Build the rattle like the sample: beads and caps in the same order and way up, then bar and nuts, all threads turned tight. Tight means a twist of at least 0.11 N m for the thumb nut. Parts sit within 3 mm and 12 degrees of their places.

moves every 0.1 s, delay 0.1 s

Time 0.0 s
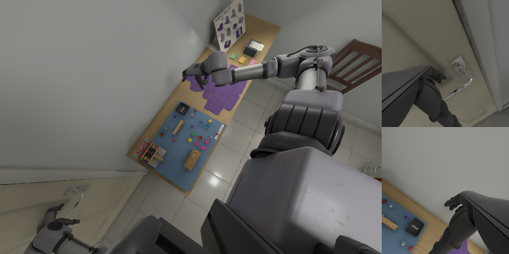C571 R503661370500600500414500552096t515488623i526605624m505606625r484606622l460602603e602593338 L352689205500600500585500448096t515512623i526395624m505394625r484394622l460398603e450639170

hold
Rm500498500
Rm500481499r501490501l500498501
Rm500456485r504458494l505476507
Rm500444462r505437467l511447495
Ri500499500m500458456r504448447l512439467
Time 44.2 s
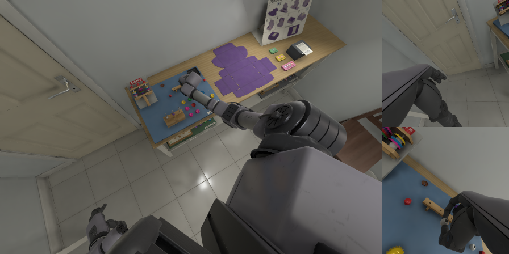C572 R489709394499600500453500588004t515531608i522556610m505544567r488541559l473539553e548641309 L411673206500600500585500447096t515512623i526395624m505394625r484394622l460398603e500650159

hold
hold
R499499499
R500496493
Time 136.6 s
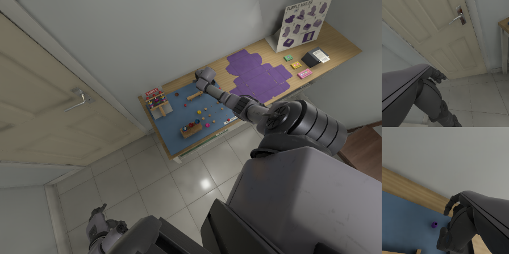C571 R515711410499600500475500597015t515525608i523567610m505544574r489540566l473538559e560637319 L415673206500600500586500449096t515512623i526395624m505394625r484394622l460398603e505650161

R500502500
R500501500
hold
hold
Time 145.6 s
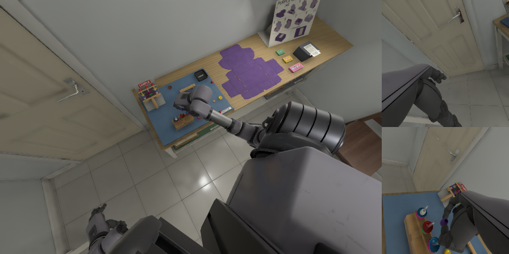C570 R490679345500600500409500540004t515531608i522556610m505544566r488541559l473539554e580646293 L417672211500600500586500449096t515512623i526395624m505394625r484394622l460398603e507649166

R496501492
R496502491
R497503494
R499504497500499500500
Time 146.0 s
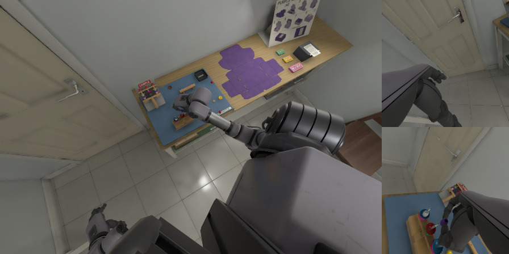C570 R489680342500600500409500540004t515531608i522556610m505544566r488541559l473539554e578647289 L417672211500600500586500449096t515512623i526395624m505394625r484394622l460398603e507649166

R499504499
R500505500
R500506500
R500508499
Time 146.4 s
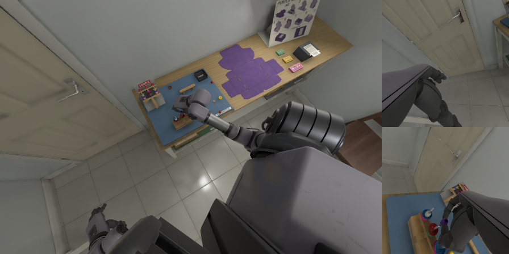C570 R489681342500600500408500539004t515531608i522556610m505544566r488541559l473539554e577647288 L417672211500600500586500449096t515512623i526395624m505394625r484394622l460398603e507649166

R500509499
R500508500
R501506501
R500504500
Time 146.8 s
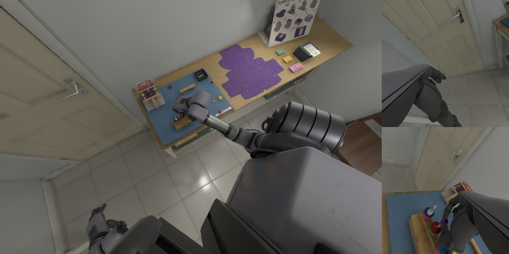C570 R489685341500600500408500540004t515531608i522556610m505544566r488541559l473539554e577648287 L417672211500600500586500449096t515512623i526395624m505394625r484394622l460398603e507649166

hold
hold
R500500501
hold
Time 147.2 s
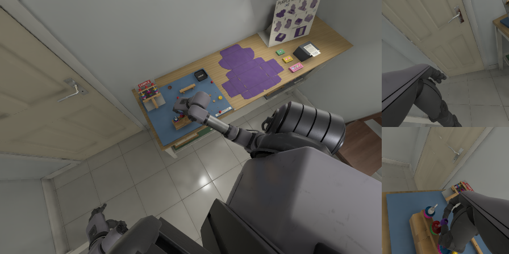C570 R489686341500600500408500540004t515531608i522556610m505544566r488541559l473539554e577648286 L417672211500600500586500449096t515512623i526395624m505394625r484394622l460398603e507649166

hold
R500508500
R500516500
R500516499
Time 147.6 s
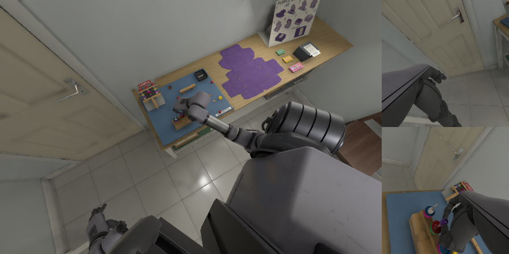C570 R489688342500600500408500540004t515531608i522556610m505544566r488541559l473539554e576648286 L417672211500600500586500449096t515512623i526395624m505394625r484394622l460398603e507649166

R500511500
R500506500
hold
hold
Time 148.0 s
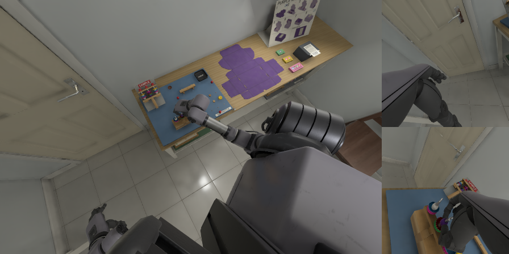C570 R489692341500600500408500540004t515531608i522556610m505544566r488541559l473539554e576648285 L417672211500600500586500449096t515512623i526395624m505394625r484394622l460398603e507649166

hold
Rt501502499l500500499
Rt500501500i500499500l500500499
Rt500499500i500501500l500500501
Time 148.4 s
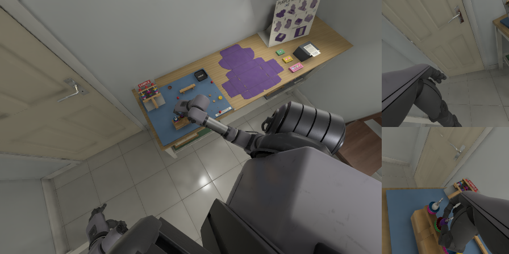C570 R489693341500600500408500540005t515530608i522556610m505544566r488541559l473539553e576648285 L417672211500600500586500449096t515512623i526395624m505394625r484394622l460398603e507649166

Rl500500501
Rt500499500i500501500
Rt500499500i500501500
Rt500497500i500503500
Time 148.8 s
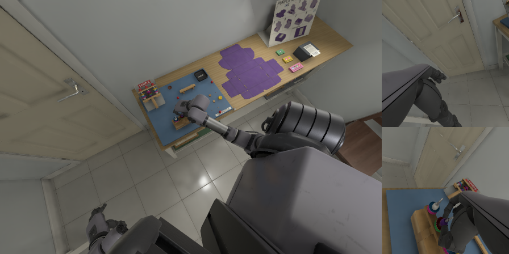C570 R489693341500600500408500540007t515529608i522558610m505544566r488541559l473539554e576648285 L417672211500600500586500449096t515512623i526395624m505394625r484394622l460398603e507649166

Rt500494500i501508499m500500502r500500502l500499501
Ri501509499m500500505r500499504l500499503
Rm500500506r500499505l500499504
Rt500501500m500500505r500499504
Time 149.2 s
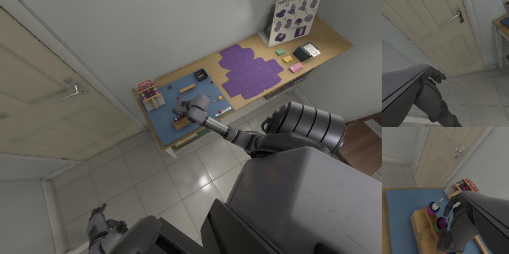C570 R489693341500600500408500540016t515524608i523566609m505544570r489541562l473538556e576648285 L417672211500600500586500449096t515512623i526395624m505394625r484394622l460398603e507649166

Rm500500503l500500502
Rr500500502
Rm500500501r500500501l500500501
R500499500
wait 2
